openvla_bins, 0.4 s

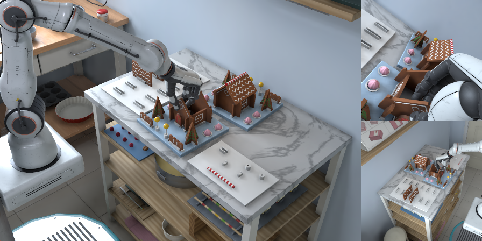R 3 -63 1600, 1 79 61, 79 -38 48, 16, tips 21 47 177, 34 84 178, 9 84 178, -14 59 82, -32 59 74. Base. Camera 1031, 1 -79 -61

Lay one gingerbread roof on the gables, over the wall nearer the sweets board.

128 123 125 128 128 128 37 128 128 128 128 128 128 128 128 128 128 127 134 129 125 136 128 128 128
